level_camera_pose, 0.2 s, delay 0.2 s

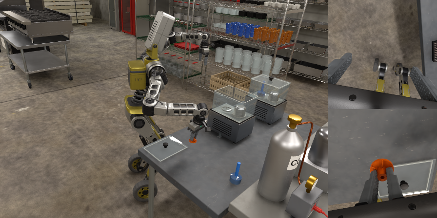R 208 846 1250, -13 98 13, -71 0 -70, 17. L 347 618 2043, 0 100 0, 23 0 -97, 110. Base. Camera 998, 2 47 88, 100 -4 0
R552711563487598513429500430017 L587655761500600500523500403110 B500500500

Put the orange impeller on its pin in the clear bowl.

R566696578487598514428500431009
